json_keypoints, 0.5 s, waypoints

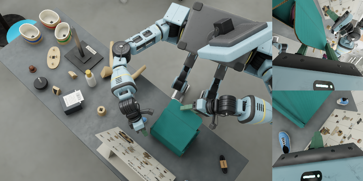R 685 -140 130, 19 53 -83, 67 54 50, 0. L 529 3 257, 16 -69 -70, 25 -66 71, 54. Base. Camera 1027 2 1456, -37 -20 -91, -44 90 -2
{"right": {"points": [661.2, -203.6, 229.8, 677.8, -145.9, 125.4, 691.2, -135.1, 135.5]}, "left": {"points": [509.3, 86.3, 340.5, 538.1, -21.4, 282.8, 519.9, 27.3, 230.2]}, "base": [0.0, 0.0, 0.000]}

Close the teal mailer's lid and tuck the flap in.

{"right": {"points": [666.1, -117.8, 211.0, 682.3, -59.2, 107.1, 695.5, -48.3, 117.2]}, "left": {"points": [449.2, 101.6, 235.9, 478.0, -5.8, 177.7, 459.9, 43.0, 125.4]}, "base": [0.2, 0.4, 0.000]}
